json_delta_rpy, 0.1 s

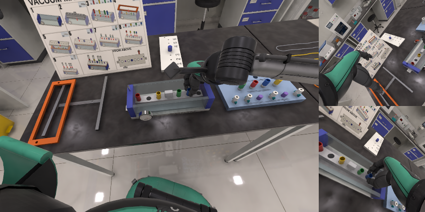R 458 28 889, 1 5 -100, 92 38 3, 9, tips 15 33 125, 24 58 126, 7 57 126, -10 42 57, -22 41 52. L 367 351 1156, 0 0 -100, -100 0 0, 96, tips 15 12 123, 24 -105 124, 6 -106 125, -10 -40 67, -21 -39 60. Base. Head 17 46. Camera 154 24 1230, 52 21 -83, 29 -96 -5

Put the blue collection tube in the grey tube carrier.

{"right": {"grip": 0.13, "thumb": {"thumb_x": 0.0, "thumb_y": -1.4, "thumb_z": 0.2}, "index": {"index_x": 0.1, "index_y": 1.4, "index_z": 0.2}, "middle": {"middle_x": 0.0, "middle_y": 1.1, "middle_z": 0.1}}}
